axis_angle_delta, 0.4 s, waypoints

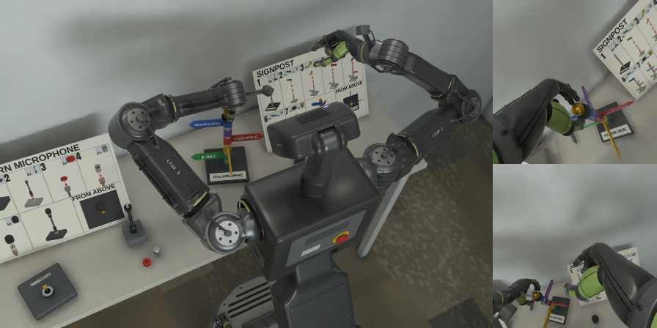R 382 -222 498, 33 70 -64, 90 -43 0, 26, tips 15 18 124, 15 76 126, 6 43 74, -10 40 66, -21 39 60. L 448 10 299, 0 0 -100, -97 22 1, 37, tips 15 -21 124, 24 -73 125, 6 -73 125, -10 -40 66, -22 -40 59. Base. Camera -491 480 1590, 48 -28 -83, -44 -90 5

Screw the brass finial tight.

right position: 0.0 -0.1 0.0; rotation: -0.99 -0.15 -0.04 0.1; gripper: 2.6; thumb: 0.0 0.0 0.0; index: 0.0 0.0 0.0; middle: 0.0 0.0 0.0; ring: 0.0 0.0 0.0; little: 0.0 0.0 0.0
left position: 0.1 -0.1 0.0; rotation: 0.00 0.00 1.00 48.3; gripper: 3.7; thumb: 0.0 0.0 0.0; index: 0.0 -0.1 0.0; middle: 0.0 -0.1 -0.1; little: 0.0 0.0 0.0
base: 0.0 0.0 0.0
